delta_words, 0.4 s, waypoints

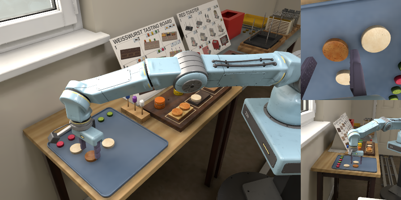R -218 605 593, -4 100 -5, -81 0 59, 57. Camera 647, 0 57 82, 100 0 0

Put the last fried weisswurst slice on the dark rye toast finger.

R right 4 down 22 tipaway 0 close 3
